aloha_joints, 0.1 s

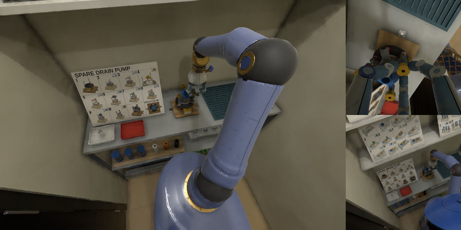R joints 36 24 34 99 -15 63 -172, 505 -74 147, 0 0 -100, -100 9 0, 19, tips 0 -18 146, 16 9 146, -14 9 145. Torso joints 510. Base. Head -11 55. Camera 11 138 674, 57 -11 -81, -18 -98 0
[0.635, 0.410, 0.602, 1.722, -0.257, 1.091, -3.003, 0.13, 0.000, -0.018, 0.146, 0.016, 0.009, 0.146, -0.014, 0.009, 0.145, 0.510, 0.000, 0.000, 0.000, -0.185, 0.953]

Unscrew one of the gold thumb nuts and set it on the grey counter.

[0.757, 0.452, 0.768, 1.724, -0.339, 1.106, -3.002, 0.03, 0.000, -0.005, 0.140, 0.001, -0.003, 0.137, -0.003, 0.001, 0.139, 0.510, 0.000, 0.000, 0.000, -0.185, 0.952]
